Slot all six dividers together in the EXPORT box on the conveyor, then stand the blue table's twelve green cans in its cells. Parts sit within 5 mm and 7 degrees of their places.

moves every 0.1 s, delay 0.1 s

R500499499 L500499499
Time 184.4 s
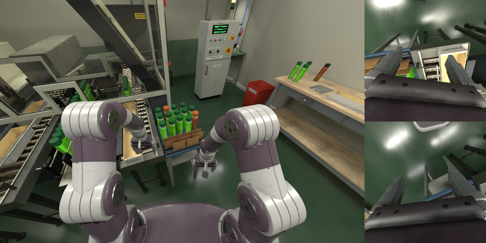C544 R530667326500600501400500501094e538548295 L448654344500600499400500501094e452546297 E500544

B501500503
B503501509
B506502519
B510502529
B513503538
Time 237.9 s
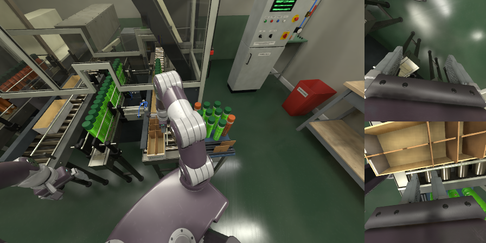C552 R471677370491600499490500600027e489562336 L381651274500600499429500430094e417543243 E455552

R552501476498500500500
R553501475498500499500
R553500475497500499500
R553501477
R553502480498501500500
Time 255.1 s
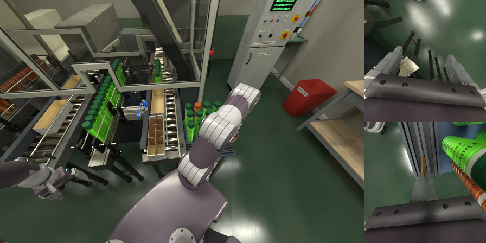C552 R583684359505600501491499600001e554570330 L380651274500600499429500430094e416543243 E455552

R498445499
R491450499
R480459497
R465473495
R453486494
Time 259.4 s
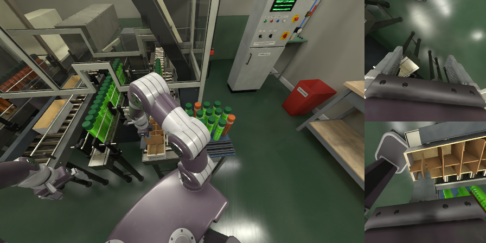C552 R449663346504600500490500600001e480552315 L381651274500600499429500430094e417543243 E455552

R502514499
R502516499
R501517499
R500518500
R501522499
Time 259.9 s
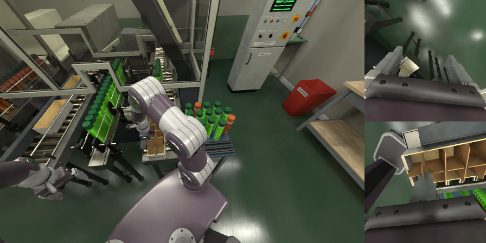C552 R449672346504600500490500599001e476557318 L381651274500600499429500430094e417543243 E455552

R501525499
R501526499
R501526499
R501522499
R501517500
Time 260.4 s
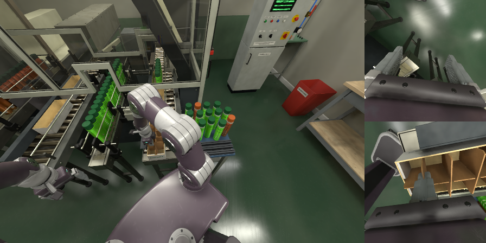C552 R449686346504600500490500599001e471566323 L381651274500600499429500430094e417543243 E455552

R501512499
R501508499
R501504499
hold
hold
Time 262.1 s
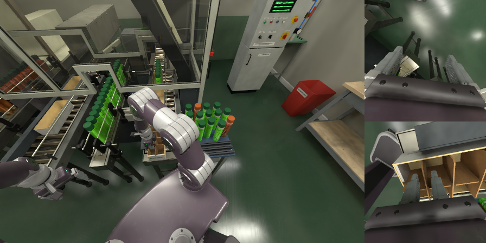C552 R450690346505600500490500599027e470572324 L381651274500600499429500430094e417544243 E455552

R501474499e501476499 L501473500e502478499
R501477499e501478500 L501476500e500479500
R501479500e500480501 L501479499e499480501
R501479500e500479501 L500479499e499480501
R501479499e500479500 L501479499e499480500
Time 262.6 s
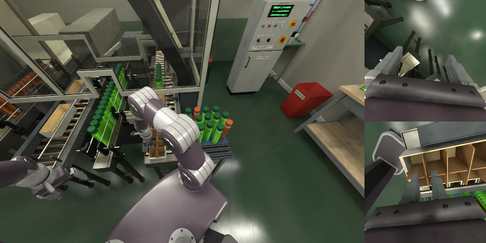C552 R449689346505600500490500599027e470571324 L381649274500600499429500430094e417543243 E455552

R501479499e500480500 L501479500e499480501
R501478499e500479500 L501478499e500480501
R501479500e500480501 L501479499e499480501
R500479500e500480501 L501479499e499480501
R501479499e499480501 L501480500e499480501
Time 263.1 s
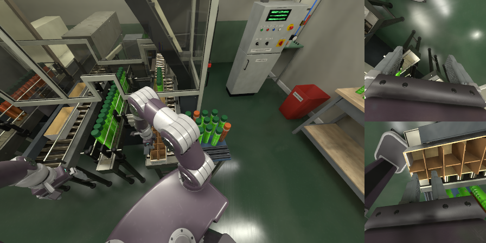C552 R450689346505600500490500599027e470571324 L381649274500600499429500430094e417543243 E455552

R501482499e498482501 L501483499e498482502
R501489499e498489502 L501489499e497486503
hold
hold
hold
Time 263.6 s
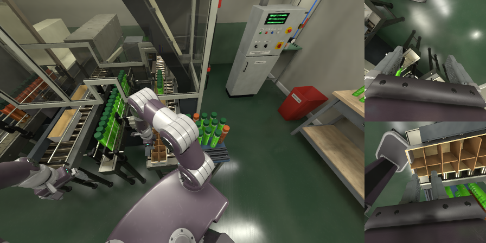C552 R450691346505600500490500599027e469571325 L381651274500600499429500430094e416543244 E455552

hold
hold
R503497501500499500538
R507495505500498500500
R516496512501495500500
R525499519501492500500
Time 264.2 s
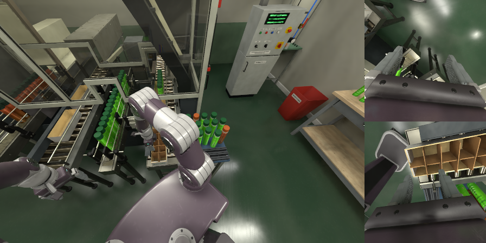C552 R451690347505600500489500599065e470570325 L381651274500600499429500430094e417543243 E455552

R533500527501489499500
R538501532501487499500
R541501534501487499500
R541501534501487498500
R541500534501486498500
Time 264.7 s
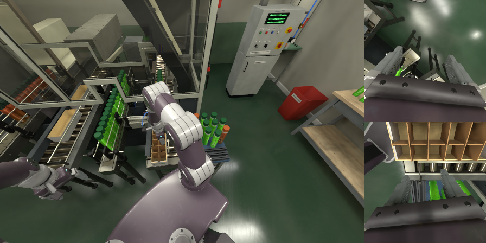C552 R467690361505600502470499595065e481570334 L381651274500600499429500430094e417543243 E455552

R541500534501486498500
R541499534502487498500
R541499534502487498500
R541499535502486499500
R541499535502486499500
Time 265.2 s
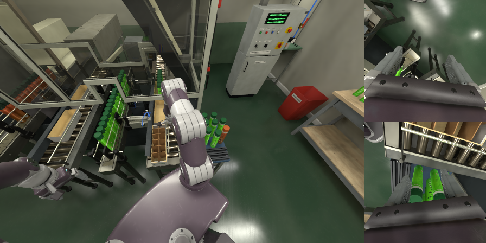C552 R489691379507600505448499585065e495573343 L381651274500600499429500430094e417543243 E455552

R541499535502486498500
R540499534502487498500
R537499531501488498500
R532499527501489498500
R523499520502492499500
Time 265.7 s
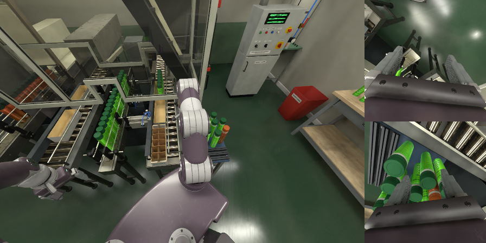C552 R508691395507599508430499572065e508577351 L381651274500600499429500430094e416543243 E455552

R515498512502495499500
R507498505
hold
hold
hold
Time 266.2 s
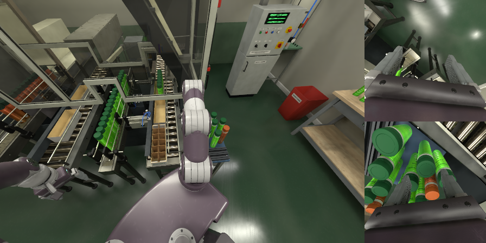C552 R517691403508599510423499564065e512580353 L381651274500600499429500430094e416543243 E455552

hold
hold
R500498498
hold
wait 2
R500503498
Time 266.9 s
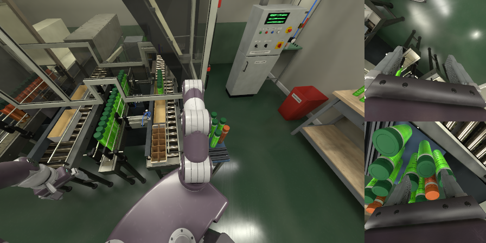C552 R517691403508599510423499564065e512579353 L381651274500600499429500430094e416543243 E455552

R500508499
R499515499
R499520499500499500500
R499524499
R499524499500500500500
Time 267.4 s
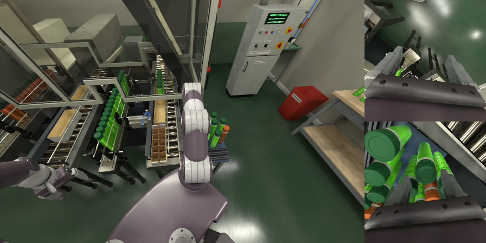C552 R516698403508599510423500563065e512584355 L381651274500600499429500430094e416543243 E455552

R499518499
R499511498
R500504498
hold
hold
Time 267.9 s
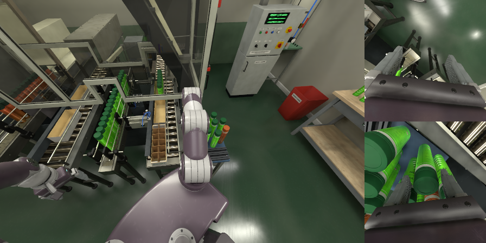C552 R516706403508599510423500564065e512592357 L381651274500600499429500430094e416543243 E455552

R500499499500500500460
R500499499500500500460
R500499499500500500460
R500498498500500500490
R500498498500500500490
R500498498500500500490
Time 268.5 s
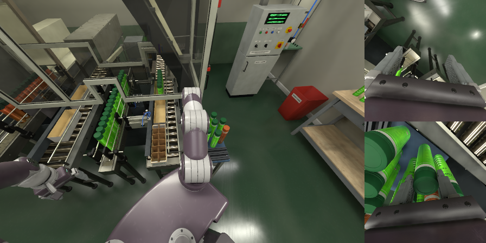C552 R516706403508599510423500564050e512592357 L381651274500600499429500430094e416543243 E455552

hold
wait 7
R500492499
R500484499
R500470498
R500459498
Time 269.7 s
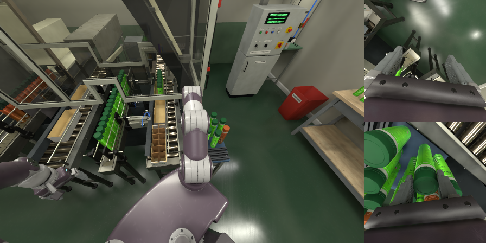C552 R516702402508599509423500564050e512590356 L381651274500600499429500430094e416543243 E455552

R500450499501498500500
R500446499500496500500
R499444498500495500500
R497445498500494500500
R490450496500492500500
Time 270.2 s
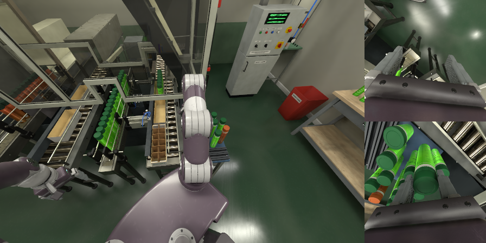C552 R516676402507599510419500559050e512571349 L381651274500600499429500430094e416543243 E455552

R480456493500491500500
R467469489500491500500
R456482485500492500500
R450492483500492500500
R448496483500492500500
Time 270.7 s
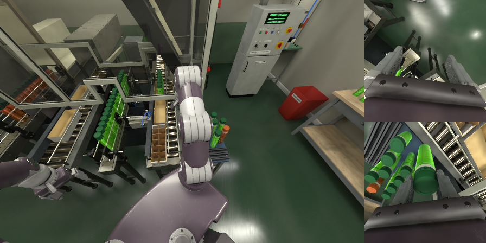C552 R500660398506599511412500547050e506558340 L381651274500600499429500430094e416543243 E455552

R448498483500492500500
R448499482500493500500
R448499482500493501500
R448498483500492501500
R448498482500492501500
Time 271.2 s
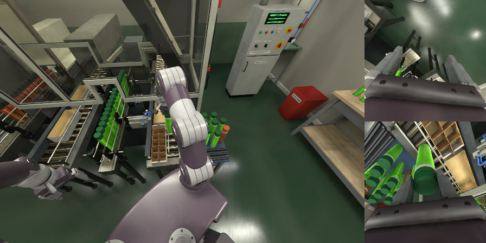C552 R473660390504599512406500535050e493557335 L381651274500600499429500430094e417543243 E455552

R448499482500492500500
R448499483500493500500
R449499484500493501500
R452499484500493501500
R458499485500493501500
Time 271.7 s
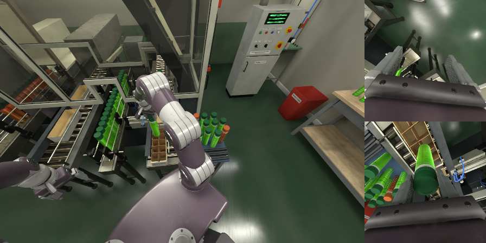C552 R446660382503599512402500522050e479560331 L381651274500600499429500430094e417543243 E455552

R469498490500495501500
R481498493
R491499496500499500500
hold
hold
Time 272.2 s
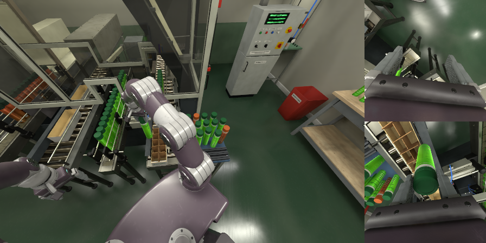C552 R434660378502599512401500516050e472563329 L381651274500600499429500430094e417543243 E455552

hold
hold
R501498499
R502499500
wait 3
R502504499
R503511500
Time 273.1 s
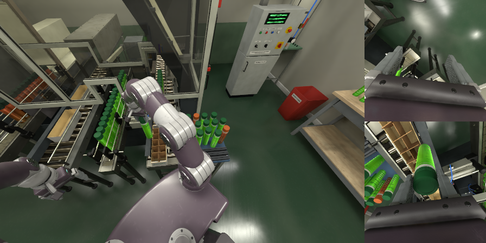C552 R435660379502599512401500516050e472564329 L381651274500600499429500430094e417543243 E455552

R506515501
R510515501
R518510501
R523504501
R520501501
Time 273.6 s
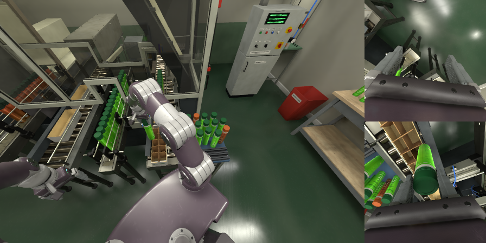C552 R439667379502599512401500516050e473566331 L381651274500600499429500430094e417543243 E455552

R516504500
R509509499
R503514499
R500520499
R499525499
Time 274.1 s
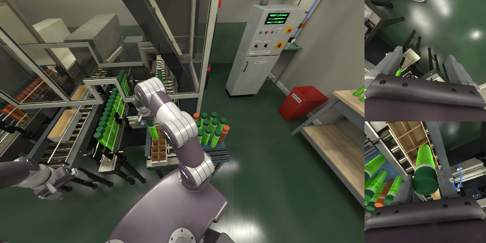C552 R445672380502599512401500516050e475567333 L381651274500600499429500430094e417543243 E455552

R500531498
R501533498
R501528498
R501520498
R501512498
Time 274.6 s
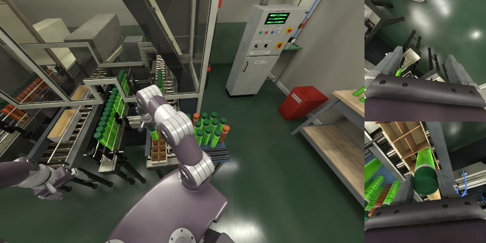C552 R445688380502599512401500516050e471578337 L381651274500600499429500430094e417543243 E455552

R501508498
hold
R500500499
hold
hold
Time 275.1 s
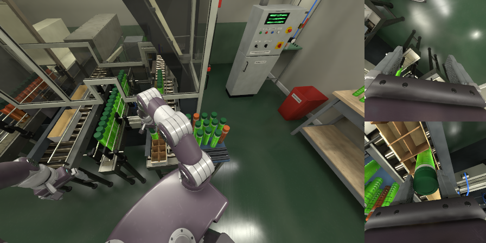C552 R445692380502599512401500516050e470581338 L381651274500600499429500430094e417543243 E455552

R501499500500500500510
R501499500500500500508
R501499499
hold
hold
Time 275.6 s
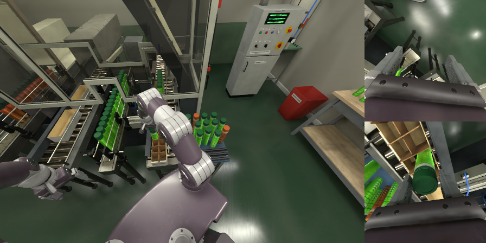C552 R445692380502599512401500516058e470581338 L381651274500600499429500430094e417543243 E455552

R501493499
R501486499
R501474499
R503467499500501500507
R511469502
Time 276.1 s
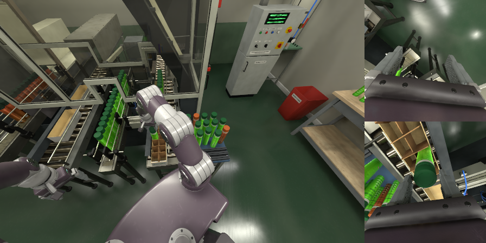C552 R445685380502599512401500516058e472577337 L381651274500600499429500430094e417543243 E455552

R521477504499502500500
R534489508499503500500
R544497511499504500500
R550502513499504500500
R552502513500504500500
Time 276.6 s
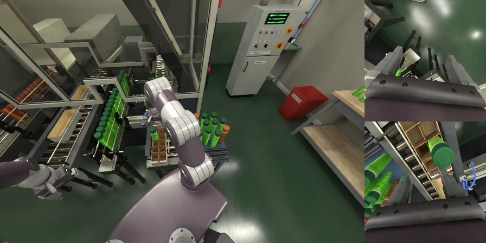C552 R460677384502599511402500521065e481568337 L381651274501600499429500430094e417543243 E455552

R552504512500504500500
R551504511500505500500
R551505512500505499500
R551506513500504499500
R551509513500504499500
